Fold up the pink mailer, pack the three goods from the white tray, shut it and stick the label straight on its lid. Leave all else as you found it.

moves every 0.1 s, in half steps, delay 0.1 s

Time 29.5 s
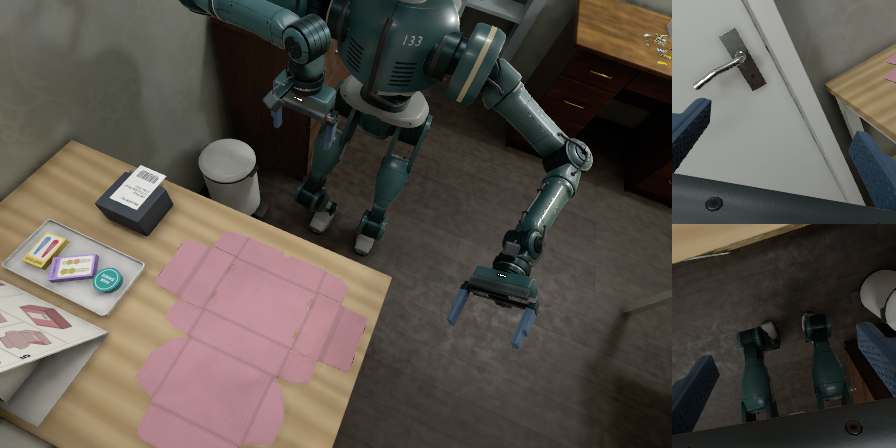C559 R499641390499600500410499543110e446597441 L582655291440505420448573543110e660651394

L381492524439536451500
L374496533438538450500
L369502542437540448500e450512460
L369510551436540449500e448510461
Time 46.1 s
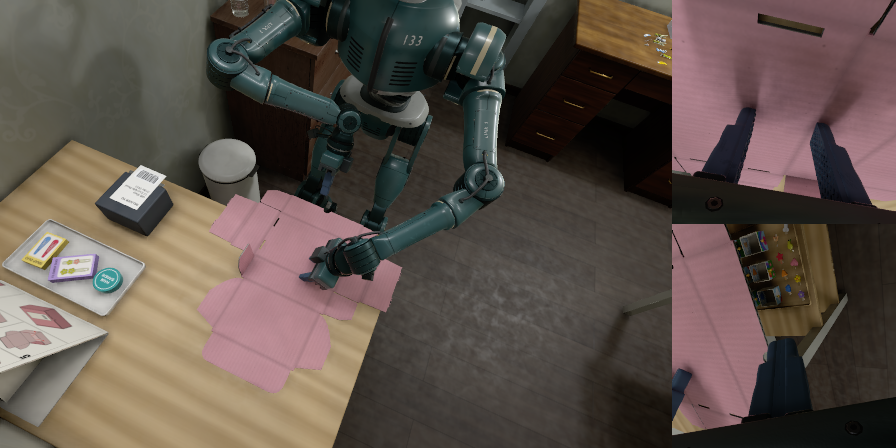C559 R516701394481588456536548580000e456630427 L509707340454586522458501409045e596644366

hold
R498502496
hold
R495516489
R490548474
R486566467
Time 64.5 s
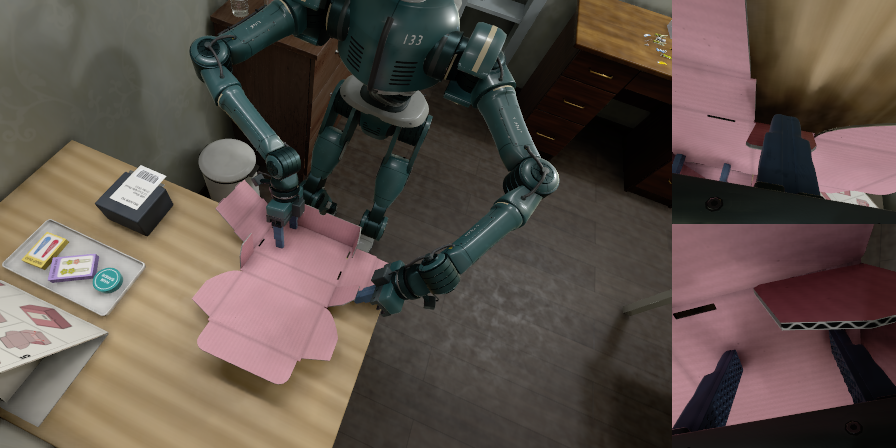C559 R492704361505594466537530588070e445636437 L535691319444583500461474412000e622634366

R496526495513500494500 L451492514500490478500
R497526495517500494500 L443512510504492476500
R498526496519500493500 L442526503504492476500
R498526496518500491500 L443542501504492476500
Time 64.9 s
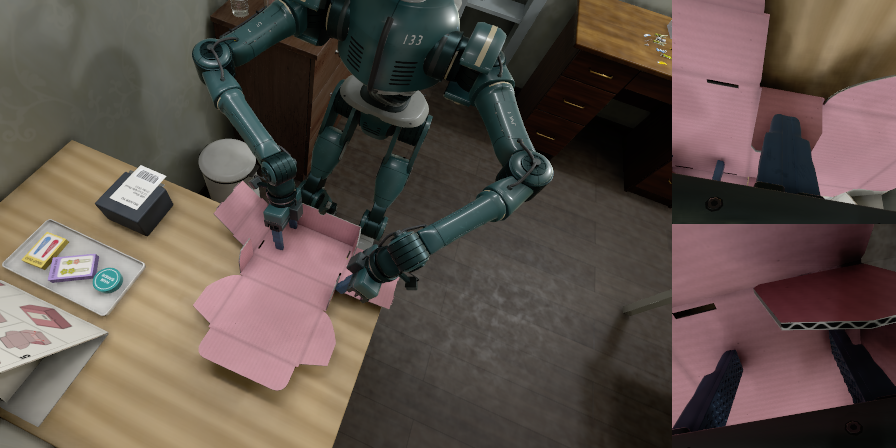C559 R492705361510597478538517591070e448636434 L524691322459591498463481409000e608630363

R497526499516500492500 L448552498503492474500
R497526499517502494500 L457560498504496476500
R497526499517502494500 L465556497505498478500
R500524500509500496500 L473540499505498487500
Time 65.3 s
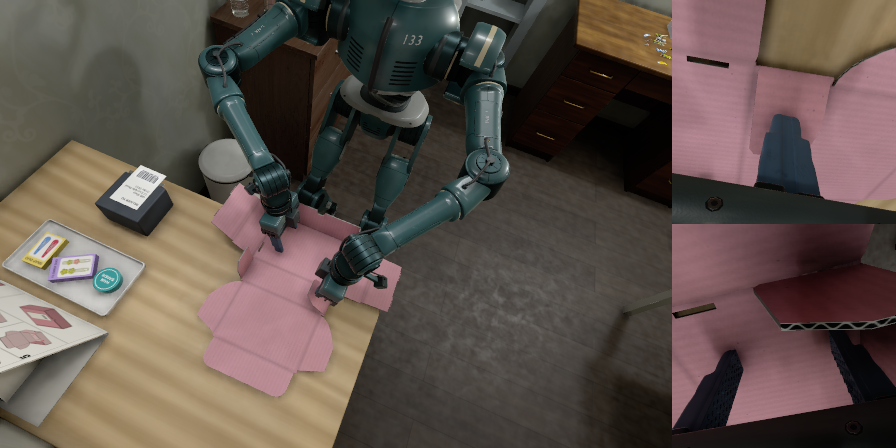C559 R492706360516598492538501592069e452638431 L515702322475597500463490408000e587633365

L478522504
L487510502
L499502498
R498522501 L519482493502500499500
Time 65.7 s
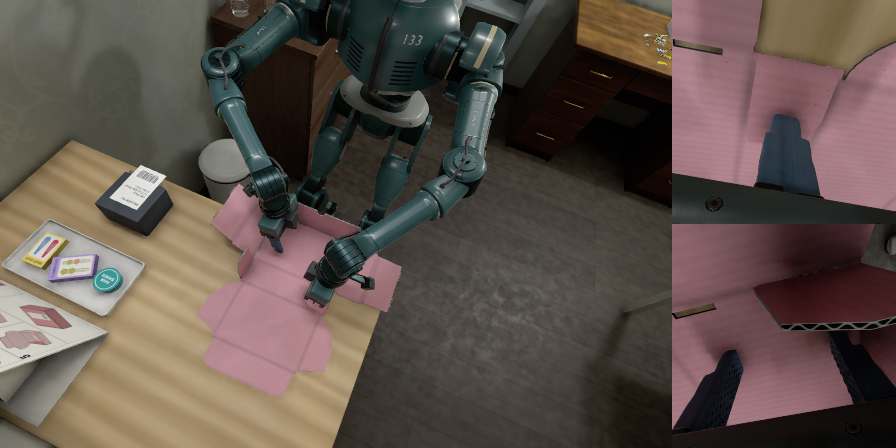C559 R492706360516598493538500592069e452638431 L512705323477597500464492407000e582634367

L538462486505502497500
L550450483509502496500
L550452485511502495540
L544474486506502495540
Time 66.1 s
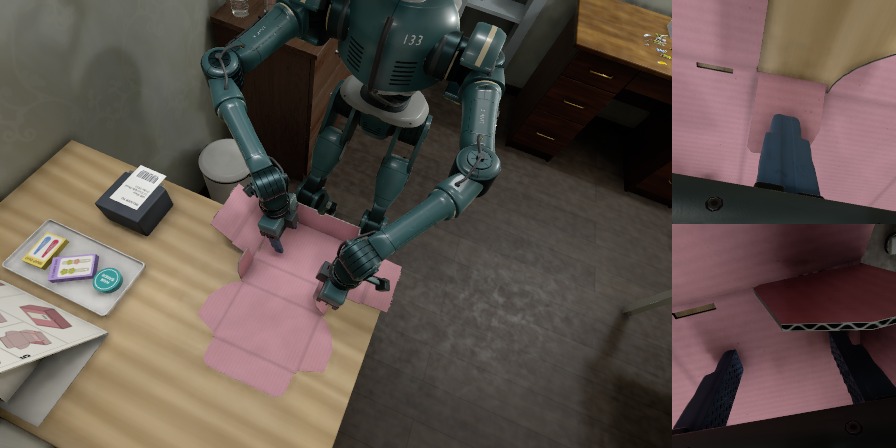C559 R492706360517598493538500592069e452638431 L521695320480598506462498407002e588629365

L537498489502502495540
L530516493501500493540
L526522494502500495540
L521530497501500497540
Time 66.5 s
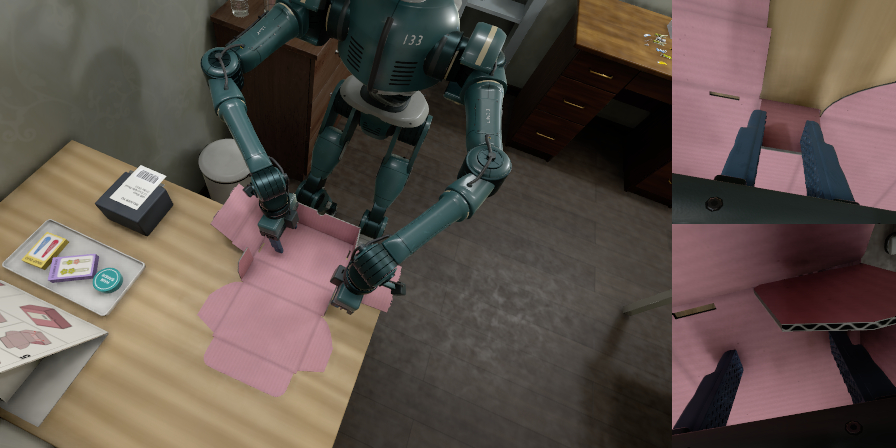C559 R492706360517598493538500592069e452638431 L528696319484598507462500408038e592629364

L515530499500500500540
L506520499500500500540
L501508497500500500540
L497504499500500500535
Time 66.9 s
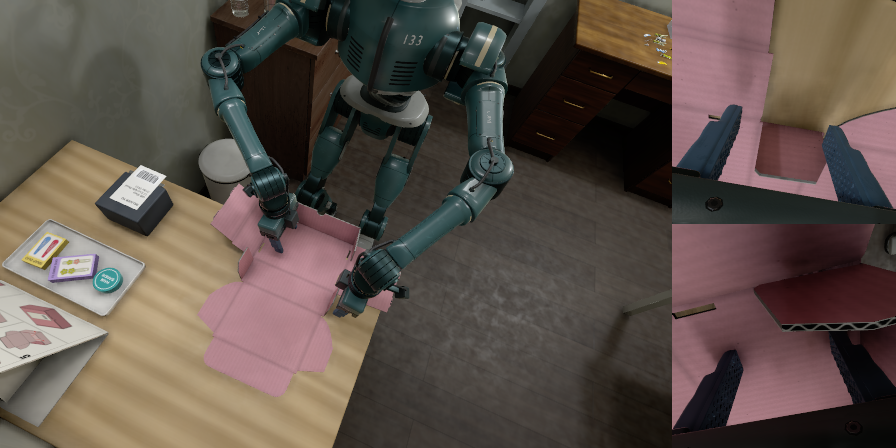C559 R492706360517598493538500592069e452638431 L530700319484598507462500408074e594631364

hold
hold
hold
hold
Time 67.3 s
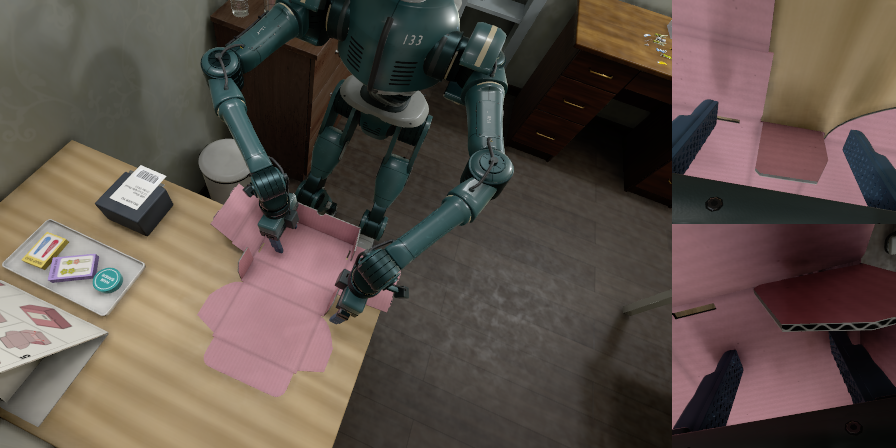C559 R492706360517598493538500592069e452638431 L530700319484598506462500408100e594631364

R500530500 L480502509
R500536500 L466502521
L474496525502502499500
R500538500 L497490521505502497500
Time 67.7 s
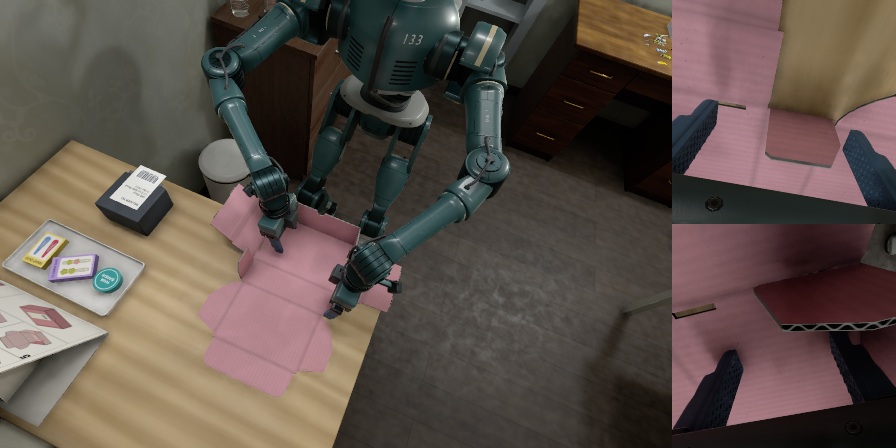C559 R492706360517598493538500592069e452638431 L526699323484598507461500408100e592631364

L509480518507500497500
L510474522511502495500
L511472523513502496500
R499538498500502500500 L511476528515504495500
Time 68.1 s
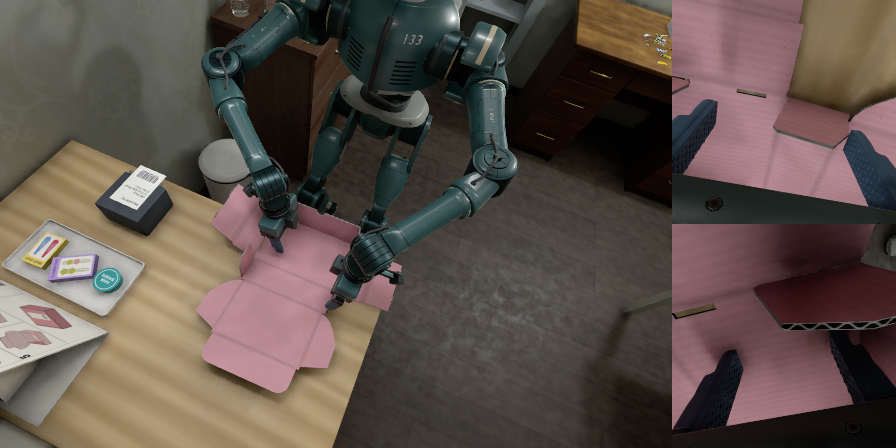C559 R492706360516598493537500593069e452638430 L527693327486598511461505408101e595627364

L513484532514504493500
L515488531516502492500
L515494532517502494500
L515496535517502494500
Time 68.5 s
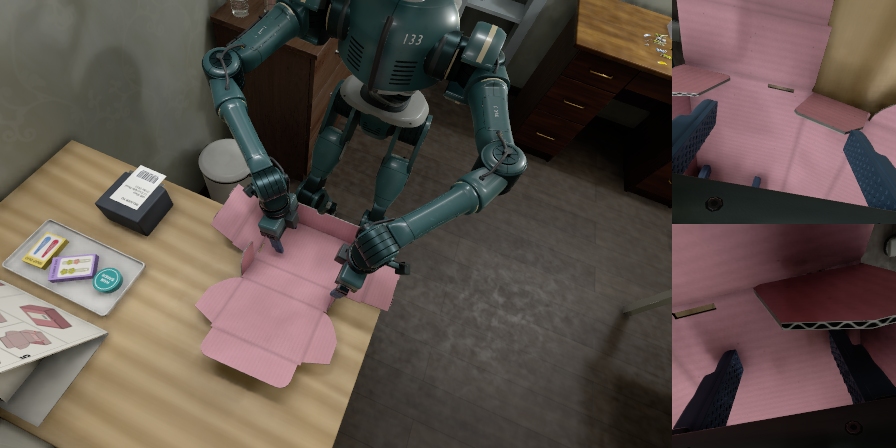C559 R492706360516598493537500593069e452638430 L530688332489598519460513409101e597625363

L515500535514504493500
L513504532514502493500e511494499
L514508529513502494500
L513510527511502495500
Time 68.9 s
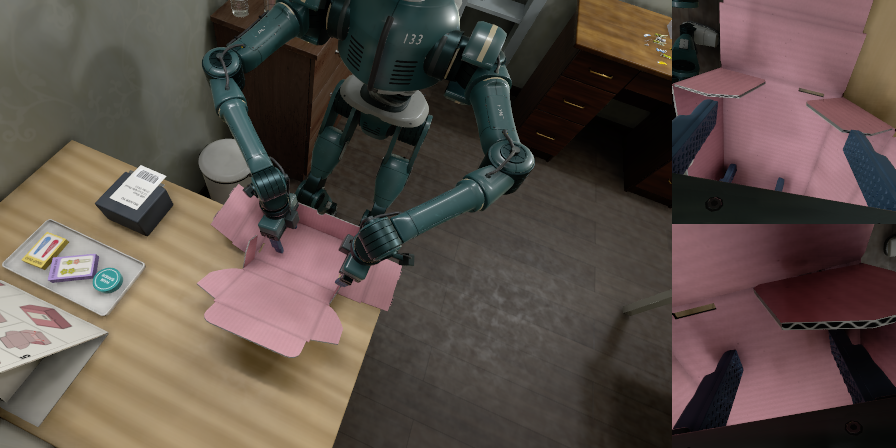C559 R492706360516598493537500593069e452638430 L532686338492597524459519411101e600624363

L509512518
hold
hold
hold
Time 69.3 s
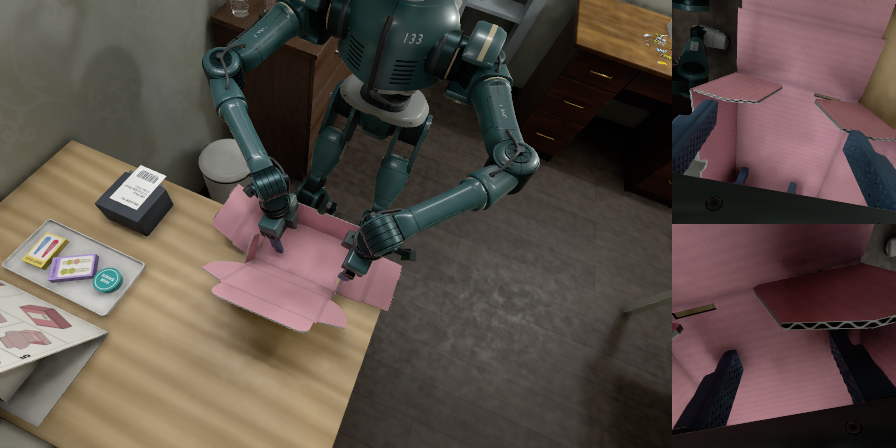C559 R492706360516598493537500593069e452638430 L534686341493596526459521411100e602624363

L503512505
L504514513504498498494
L507520519502498499500
L507526519498498501491
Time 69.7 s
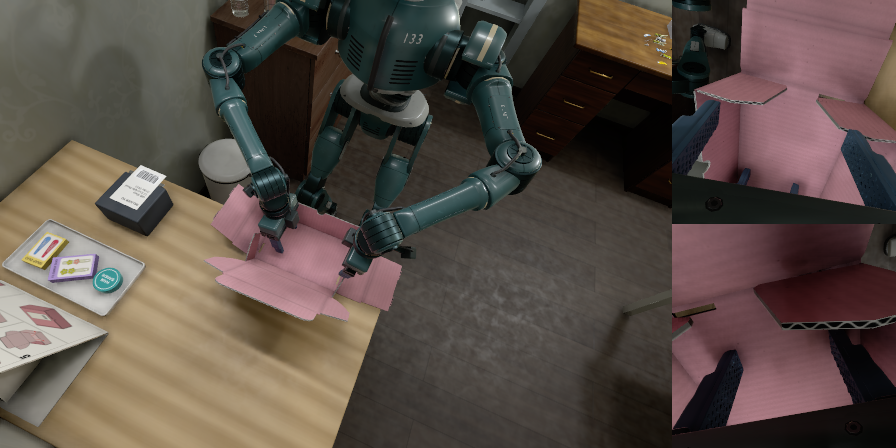C559 R492706360516598493537500593069e452638430 L534687343492596525459520411095e604624363

L505534515485496505500
L503540512472494511487
L502538508480494509500
L501528502496498502486
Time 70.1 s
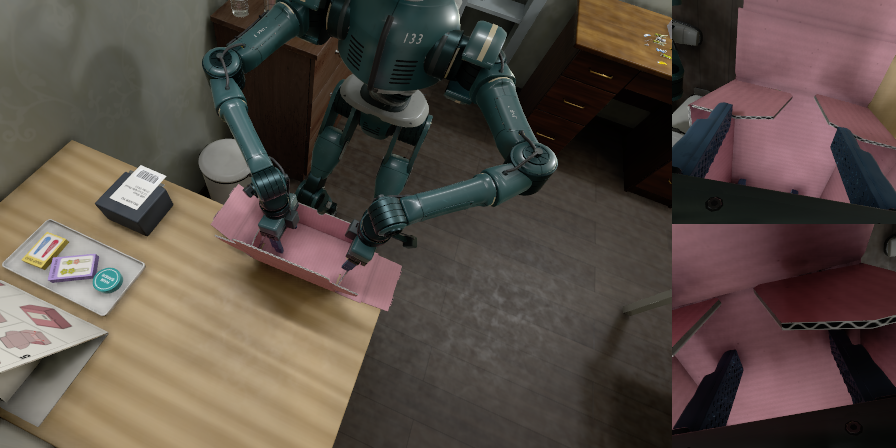C559 R492706360516598493537500593069e452638430 L535691346486598510461504408075e611624364

L500530500507500497500
L500530500509502496490
L502532499511502495500
L500530500511502495491
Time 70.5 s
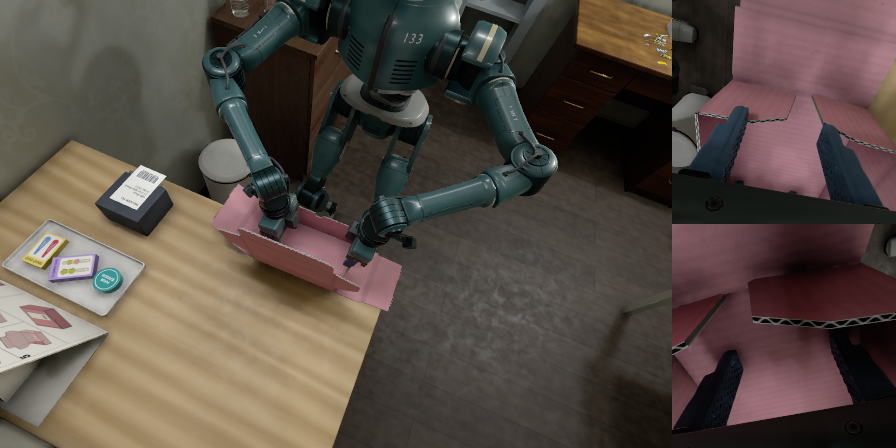C559 R492706360516598493537500593069e453638430 L535692345486598512461506408055e612625364

L490530502
R500530500 L481526507
R494492501 L483528506
R487446504500502500460 L494530501
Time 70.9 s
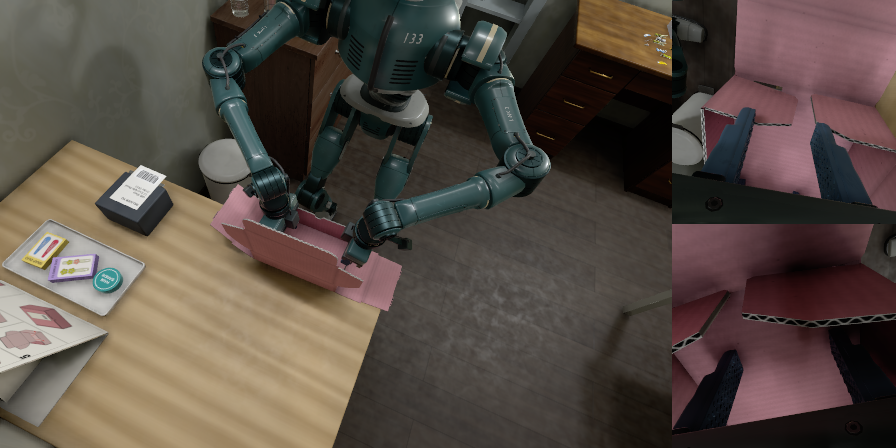C559 R492706360516598493537500593069e452638430 L532693346487598516461510408045e609626363

R480404505497502499460
R477392507497500499460 L504528498501500497500
R465408510495492503460
R451424514489482505460e461454534
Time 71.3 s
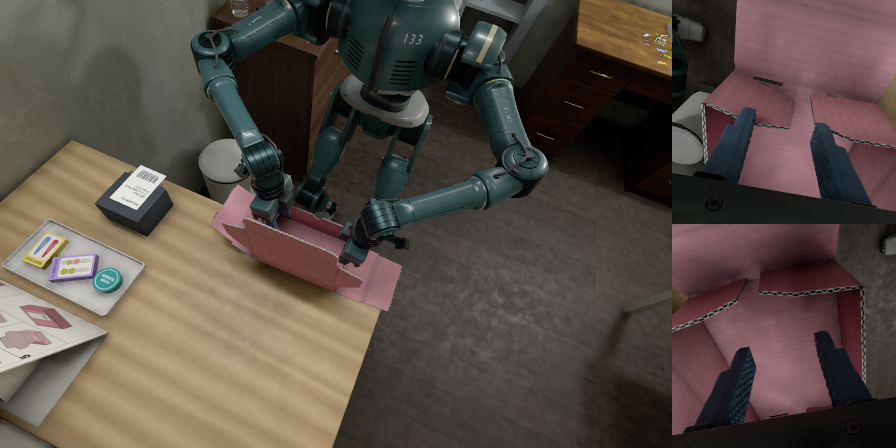C559 R487685363516598491536503593039e446627435 L532693346487598516461510409045e608626363

R436452519481468507461
R424472521476456509500
R418484524472452511500
R418484524470450512500
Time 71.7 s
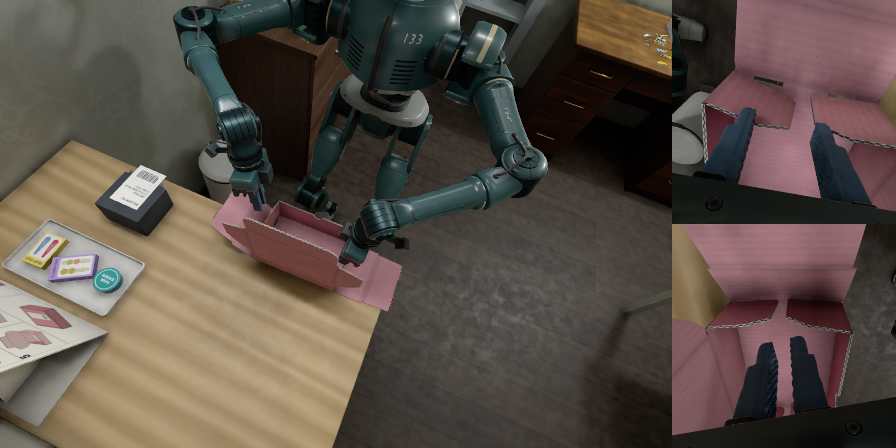C559 R472677368513597479508520598003e435623448 L532693347487598516461510409045e608626363

R416486524470450512500
R418486524470450512500
R425492520470450512500
R432502515470450512500
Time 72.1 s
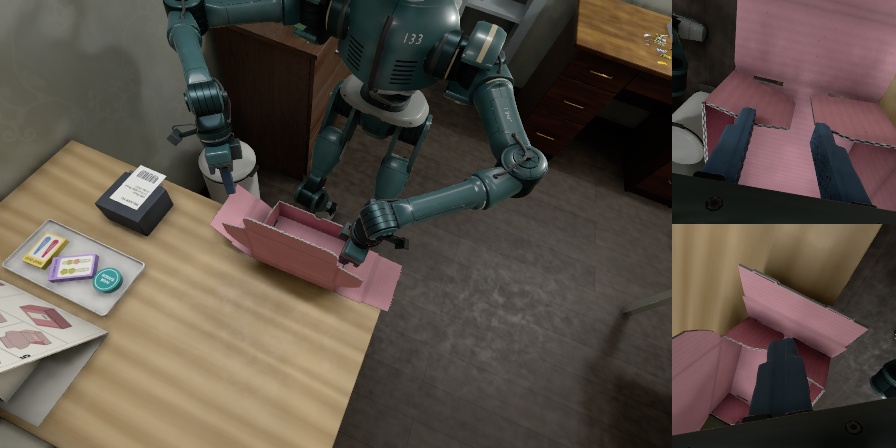C559 R456673374516592463471540587000e426625466 L532693347487598516461510409045e608626363

R447528501472450511500
R461552488472450511500
R472572478470450512500
R477580475470452512500
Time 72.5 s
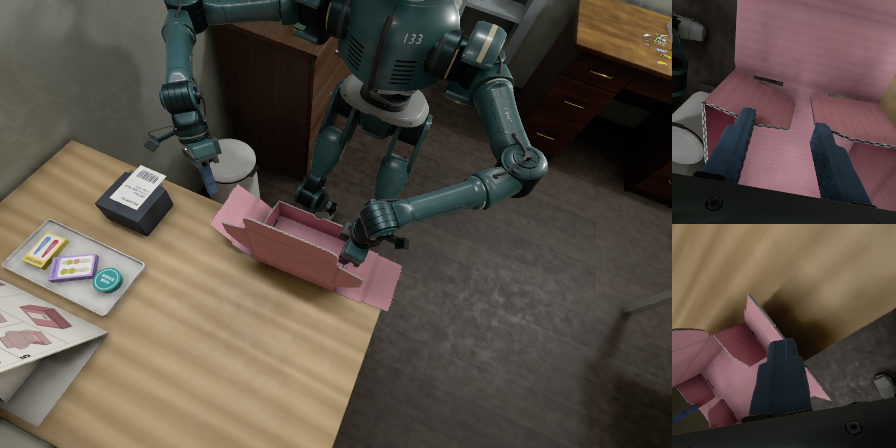C559 R447682373524584452440552561000e425632474 L532693347487598516461510409045e608626363

R481584474470452512500
R482578476470454512500
R488550484482470509500
hold
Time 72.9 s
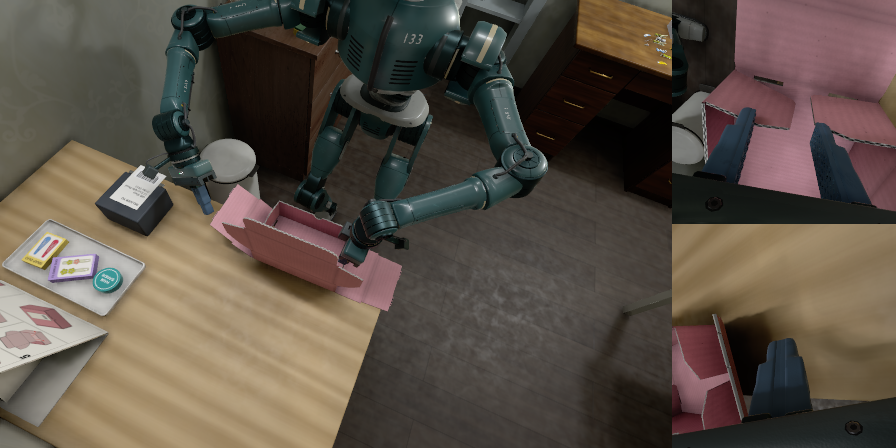C559 R443697369534577445422555530000e427641473 L532693347487598516461510409045e608626363

R500504496498498501500
hold
hold
R540480481500498504500e499484485
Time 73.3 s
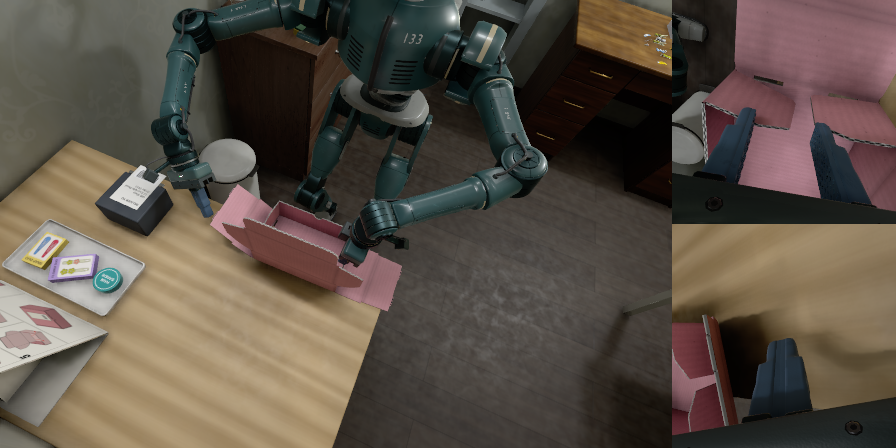C559 R443697369534576445422555528000e427642473 L531693347487598516461510409045e607626363

R577462466498496510514e502474468
R586460461494496516500e505476464
R569470467492496521530e508480465
R562484473495496522500e510482464
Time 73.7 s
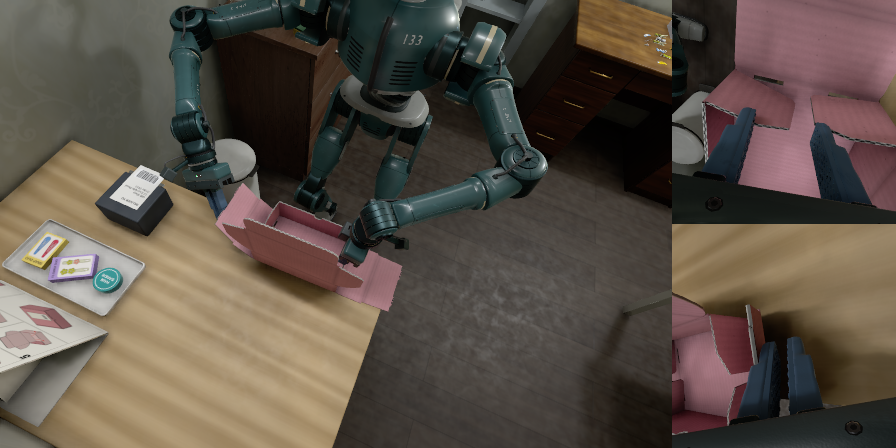C559 R456688363526577442416548525017e427636467 L531693347487598516461510409045e607626363

R563488470495494522531e513484458
R558498472493494523500e514488460
R551508476494496525527
R541508478495498522500
